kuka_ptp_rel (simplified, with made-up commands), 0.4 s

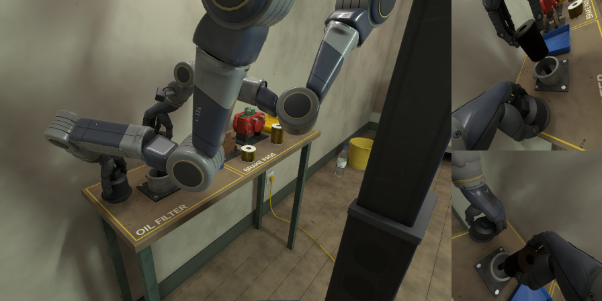R joints -76 43 60 76 -34 -61 -4, 499 123 175, 1 0 -100, 93 36 1, 50, tips 16 17 124, 22 81 125, 3 82 125, -12 74 122, -27 85 110. L joints 15 23 14 69 31 -84 -79, 507 278 83, 0 0 -100, -64 76 0, 64, tips 14 -10 124, 21 -88 126, 4 -89 125, -13 -82 122, -27 -84 109. Torso joints 764. Base. Camera -158 505 496, 62 -65 -44, -72 -69 0

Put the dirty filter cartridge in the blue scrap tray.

R: PTP_REL {A1 1.26, A2 -5.81, A3 5.32, A4 10.26, A5 6.62, A6 -3.10, A7 -6.34}
R: GRIP(34.7)
L: PTP_REL {A1 0.06, A2 -0.01, A3 0.03, A4 0.02, A5 0.03, A6 -0.06, A7 -0.06}
L: GRIP(49.1)
